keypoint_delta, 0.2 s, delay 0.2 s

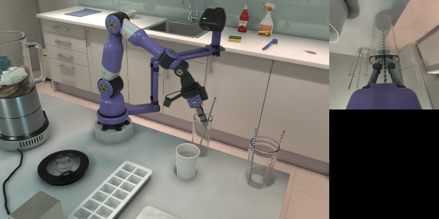R 149 516 835, 42 91 -2, 6 -1 100, 5. Camera 649, 1 49 87, 100 -2 0

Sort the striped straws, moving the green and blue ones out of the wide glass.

R500503500500500505500500495
